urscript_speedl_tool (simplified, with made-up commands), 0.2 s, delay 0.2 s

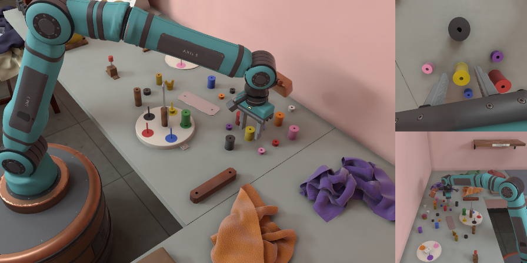R 185 781 835, 1 100 0, -69 0 73, 52. Base. Camera 817, 2 69 73, 100 -3 0

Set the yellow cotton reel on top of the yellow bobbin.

speedl(in_tool([0.000, 0.001, 0.002, 0.00, 0.00, 0.00]), a=5)
rq_move(255)
set_base([0.000, 0.000, 0.00])
